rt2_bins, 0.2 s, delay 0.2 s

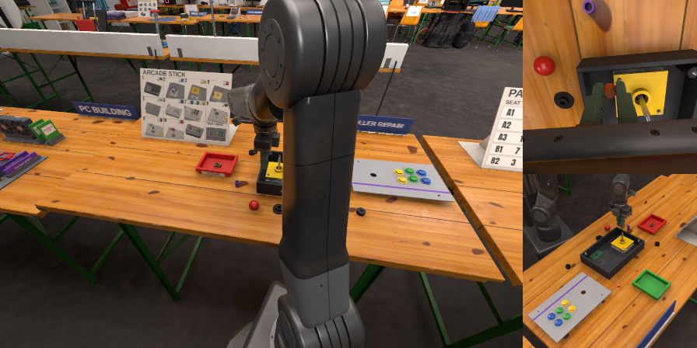R 423 284 104, -1 0 -100, 96 28 0, 14. Base. Camera -94 39 569, 67 33 -67, 45 -90 0

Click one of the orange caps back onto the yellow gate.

0 129 127 123 128 128 128 239 128 128 128
